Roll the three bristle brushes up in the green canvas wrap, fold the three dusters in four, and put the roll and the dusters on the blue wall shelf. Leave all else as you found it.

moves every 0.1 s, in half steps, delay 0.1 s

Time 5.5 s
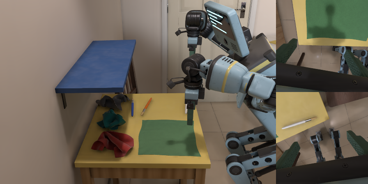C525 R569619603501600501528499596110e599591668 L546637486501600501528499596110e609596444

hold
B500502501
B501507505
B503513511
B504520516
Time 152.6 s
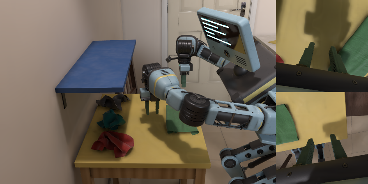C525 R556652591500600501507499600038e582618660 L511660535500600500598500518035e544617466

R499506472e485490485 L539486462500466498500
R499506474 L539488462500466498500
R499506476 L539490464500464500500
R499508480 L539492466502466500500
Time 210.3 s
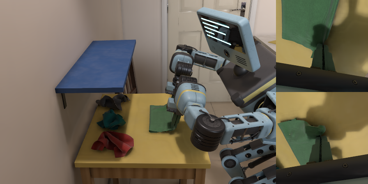C525 R536668560477597502597524493002e562620634 L533668516476597501597524493002e549623439

R504502500 L502502500
R508506500500500498500 L508506500502500498500
R512510500500500496500 L514510497502500496500
R516512497500500496500 L518512497500500494500
R520512497498500494500 L518512499500500494500
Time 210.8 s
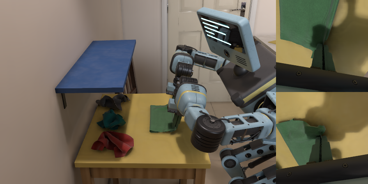C525 R538669560478598502597522493002e562620634 L535669516478597502597522493002e549624438

R520512499498500494500 L518512499500500494500
R514508499500500494500 L514510499500500494500
R510506500 L510506500
L506504500
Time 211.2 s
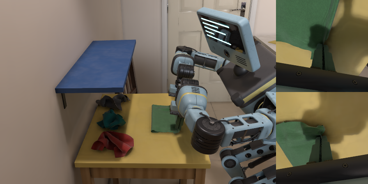C525 R542672559482598501598518492002e562622635 L538672516482598501598518493002e549626438

R502502500
L500500500
hold
hold
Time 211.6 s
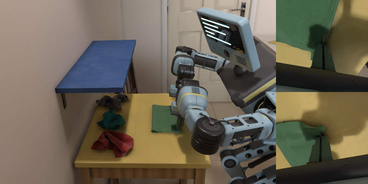C525 R542672559482598502598518492002e562622635 L539672516483598501598517493002e549626438

R500500500500500500510 L500500500500500500510
R502500500500500500520 L502500500500500500520
R504500500 L504500500
R504500500 L504500500
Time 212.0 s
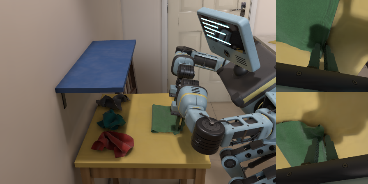C525 R542672559482598502598518493022e562622635 L539672516483598501598517493022e549626438

hold
hold
hold
R500482500500498498500 L500482498
R500466502500494498503 L500464498500496500503
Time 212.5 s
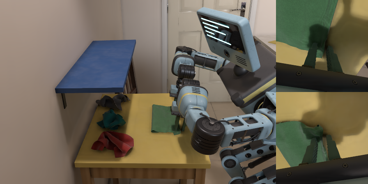C525 R543672559482598502598518493022e562622635 L540672516483598501598517493022e549626438

R502460504502488500500 L500460496502488498500
R500466506502482500500 L500466496502482498500
R496474508504474498500 L494476494504474498500
R490482512504468496500 L490482492504468496500e504486496
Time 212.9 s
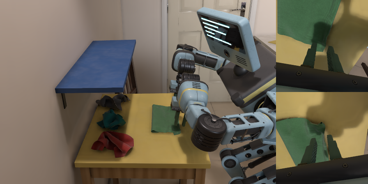C525 R543664560483599501599517503025e563618636 L539664515483599501599517503025e550622438

R487488517504466496500e506496512 L486486491504466496500e506484496
R485488519506464496503e509494514 L482488493504464496503
R483490519506464496500 L480490493504464496500
R479494519504464496500 L478494493506464496504
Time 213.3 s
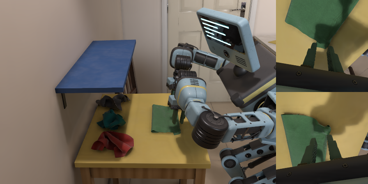C525 R540661563486599500596514526027e564618637 L536661514486599500596514525025e551619438

R477496519504464496500 L476496493506464496500
R479496517506464496500 L476496495504464496500
R481496515506466496500 L480496495504466496500
R481498515504466496503 L480498497504466496500
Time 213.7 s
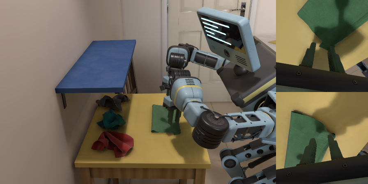C525 R536660567490599500586509551028e565619639 L531660512489599500586509551029e551619437

R482500513504464496500 L482500497504464496500
R484500513504464498503 L484500499504464496503
R486500511502464498500 L486500499502464498500
R486500509502464496500 L486500499502464498500
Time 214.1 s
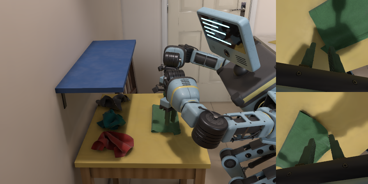C525 R532660570493600500570505572032e564621639 L528660512493600500570505572032e550620438

R486502509502464496500 L486502501502464496500
R488504508502464496500 L488504500502466496500e498494506
R488504508502464496500e500504502 L488504500500466496500
R488504508502464498503e500500500 L488502498500464496503
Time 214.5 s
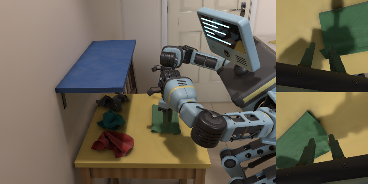C525 R529661572496600500545502589032e564623639 L524661511496600499546503589032e550619440

R488502506502464498500 L488502498502464498500
R488508506502466496500 L488508498502464498500
R490506504500468496500 L488508500502468496500
R492506504500474498500 L492506502502474496500
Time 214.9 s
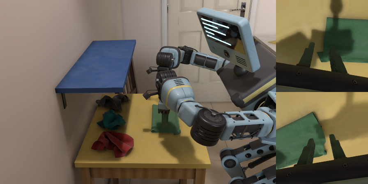C525 R526661573499600500521501598035e564624639 L522661511499600499520501598035e549619441

R494504502502480498500 L496504502502482498500
R496504500502488498500 L498504500500488500500
R498502500500494500500 L498502500500494500500
L498500500
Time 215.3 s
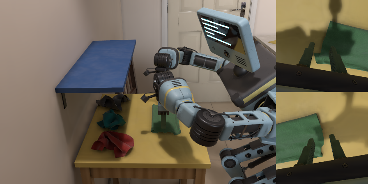C525 R525662574501600500508500600035e563625638 L521662511500600499508501600035e549620441

hold
hold
R502504498 L502504502
R506508496 L504508506
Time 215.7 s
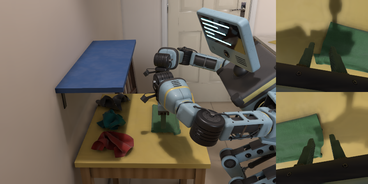C525 R525663574500600500507500600035e563625639 L521663512500600500508500600035e549620441

R506512494 L508512510
R506514494 L508514510
R508520494 L508518510
R506522494 L506522508
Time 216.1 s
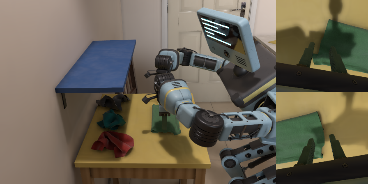C525 R527666572500600500507500600035e563626639 L522666514500600500508500600035e548621442

R504524496 L502524506
R502524498 L500526502
R498524500 L498524500
R494520500 L496520500
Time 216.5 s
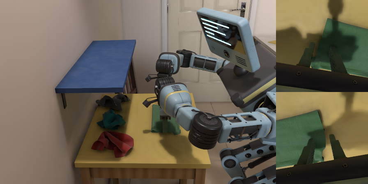C525 R527671572500600500507500600035e563629639 L523671514500600500508500600035e548624442

R488512500 L488512500
R484504503 L484506501
R486502503 L486500501
R490500500 L490500500
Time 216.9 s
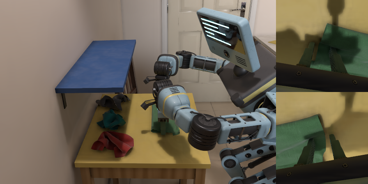C525 R525672572500600500507500600035e562630638 L520673514500600500508500600035e548625442

hold
R498500500
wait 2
R500502500498500500500 L500502502504500500500
R500508498492500500500 L500508502508500500500
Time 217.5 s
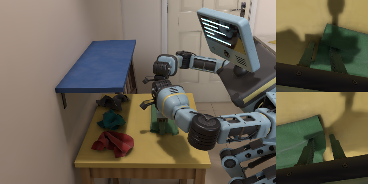C525 R524673572500600499507501600035e562630638 L519673515500600501508499600035e547626443

R500512498490500500500 L500510502510500500500
R500510498 L500510502
R500510498
hold
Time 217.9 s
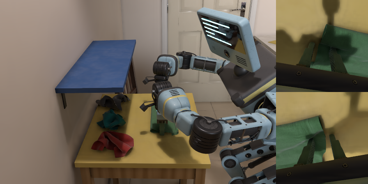C525 R524673572499600495507505600035e563632640 L519673515500600505508495600035e548627441

R500508498500500500494 L500508502500500500494
R500508496 L500508504
R500506490498500500494 L500508508502500500495
L500506510
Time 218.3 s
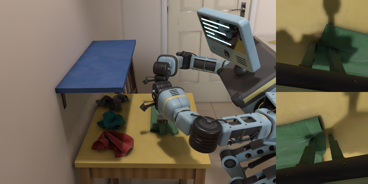C525 R524674572499600496507504600024e563632639 L519673515500600504508496600025e548627441

R500506490498500498494 L500506508502500498493
R500506490 L500508508
R498506492498500500495 L500508506500500500495
R498506492 L500506508
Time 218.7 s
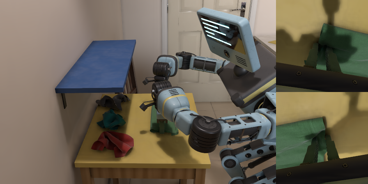C525 R524674570499600495507505600014e562632638 L520673517500600505508495600013e547627442

R500506494500500500496 L500508506500500500496
R500506494 L500508506
R500506494500500498497 L500508504498500498497
R500506494 L500506506
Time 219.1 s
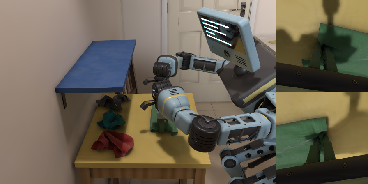C525 R524674569499600494507506600007e562632638 L520673518500600505508495600004e547627443

R500508496500500498497 L500508506500500500497
R500508494 L500508506
R500506494
L500506504500500498504
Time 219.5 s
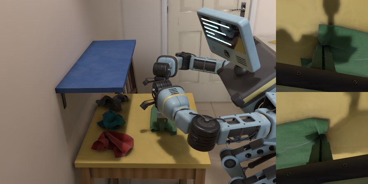C525 R524674568500600494508506600002e562632637 L520673518500600505507495600003e547627444

R498506498502500500497
hold
hold
R500506500500498500504
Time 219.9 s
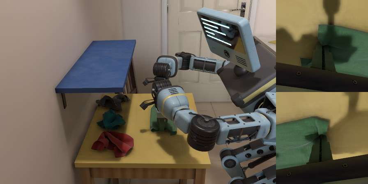C525 R524674568499600495508505600002e561632637 L520673519500600505507495600003e547627444

hold
R500506500500500498500
hold
hold
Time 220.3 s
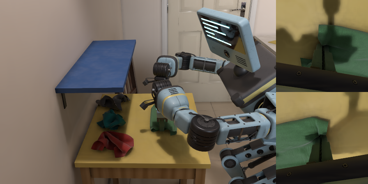C525 R524674568500600495508505600002e561632637 L520673519500600505507494600003e547627444

R498502500502500500500 L500502500496500500500
R498496500504500500500 L500498500494500500500
R498488502508500498500 L498490500492502500500
R496480502508500498500 L496482498492502500500
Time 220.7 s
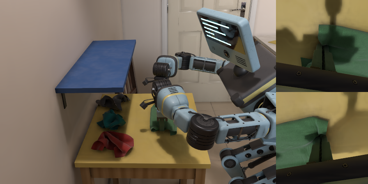C525 R523673568500600497508503600002e561631636 L520673519500600503507497600003e547626445

R492478502 L494478498
R492478500 L492478500
R492484500 L492484500
R494490500 L494490500
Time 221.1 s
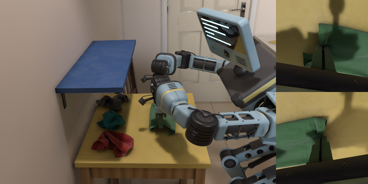C525 R522668569501600500508500600002e560628634 L518668518500600500508500600003e546623447

L496494500
hold
R500500500
hold
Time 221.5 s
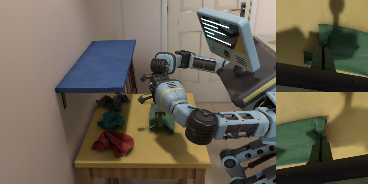C525 R521667569501600500508500600002e560628633 L518667518500600500508500600003e546623447

hold
R498498500 L496498500
R494494500 L494496500
R490490500 L492492500
R490490500 L490490500
R488490500 L488488500
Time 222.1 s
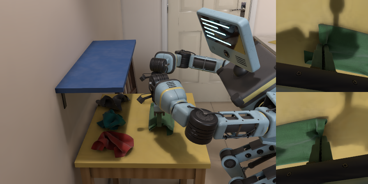C525 R520666569501600500508500600002e560627633 L517666518500600500508500600003e546623448

R488490500502500502500 L488488500
R492490500 L490492500
R494494500 L494494500
hold
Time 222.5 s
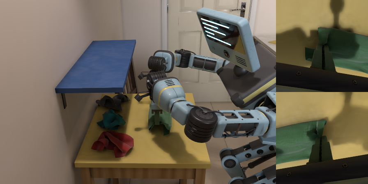C525 R518664569500600500508500600002e559626631 L514664519500600500508500600003e546622449

hold
hold
R500500502 L498500500
R496496502 L494498500500498502500
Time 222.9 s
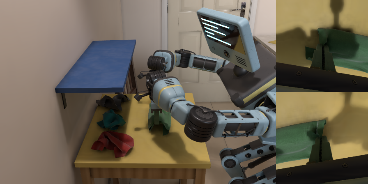C525 R517664569500600500508500600002e559626631 L514664519500600500508500600003e546622450

R492492500500498502500 L492492500
R486484501500498506500 L486486501500500504500
R484480503500500508500 L484480501500500508500
R482476503500500510500 L484476503500500510500
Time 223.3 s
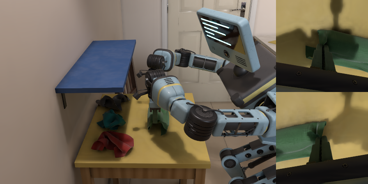C525 R515661569497600500507500600002e559624631 L511661519497600500507500600003e546620450

R484472501500500512500 L484472503500500512500
R486468501501500514500 L484468501501500516500e506474498
R488468500501500516500 L488466500501500516500
R490466500501500516500 L492466500501500516500
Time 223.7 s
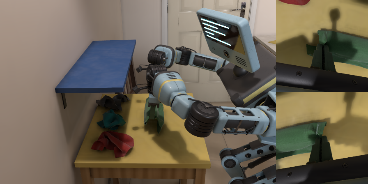C525 R512655569487599501507500600002e560621631 L508655519486599501507501600003e547616450

R494466500501500516500 L494468500501500516500
R496470500501500514500 L496472500501500514500
R498476500502500510500 L498476500500500510500
R500484500502502508500 L498480500500500508500
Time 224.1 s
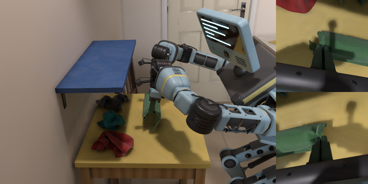C525 R511648569477597502507500600002e561618632 L507649519477597501508501600003e548613449

R500488500500500506500 L500488500500500506500
L500494502
R500498500500500500500 L500498502
L500500500
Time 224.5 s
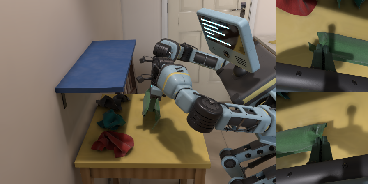C525 R511647569474597502507500600002e561617632 L507647519474597501507501600003e548612449

hold
hold
hold
hold
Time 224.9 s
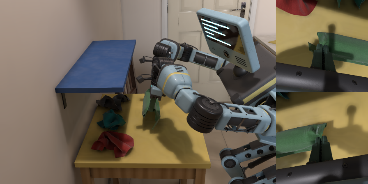C525 R511647569474597502507500600002e561617632 L507647519474597501508501600003e548612449

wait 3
R500500500500500504500 L500500500500500504500
R500502500500500508500 L502502500502500508500
R502504500501500514500 L504504500503500514500
R504506500501500518500e511498520 L504506498501500516500
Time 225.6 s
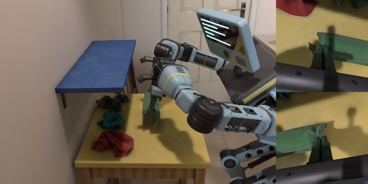C525 R511647569472596502507500600002e562617633 L507647519471596502508500600003e549612448

R508508500501500520500 L506508498501500520500
R510508500503500522500 L510510500503500522500
R512514500503500520500 L512514500501500520500
R514516499501500518500 L514516499501500518500
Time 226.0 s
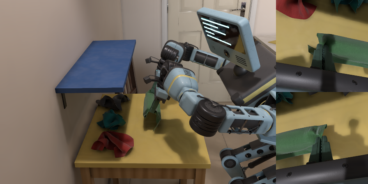C525 R512649569458591503507500600002e564617637 L508649519458591503508500600003e550613443

R518520499501500516500 L518520499501500516500
R522524499501500514500 L522524499503500514500
R522526497501500514500 L524526499503500514500
R522528499501502514500 L522528497501500514500e504504488
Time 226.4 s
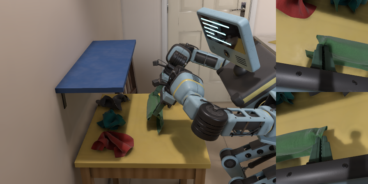C525 R517654569446584504507500600002e565620641 L513654519446584504508500600003e551615440

R524526497501502514500 L522526497501500514500
R524524497503500514500 L524524499501500514500
R524524499502500510500 L526524499500500510500
R524526499500500508500 L524526497500500508500
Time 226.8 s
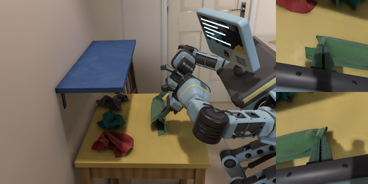C525 R522659568438578505507500600002e566623642 L518659518438578505508500600003e551617438

R524524499500500508500 L524524497500500508500
R524522499500500508500 L524522499500500508500
R524520499 L524520499
R520518499 L522518499
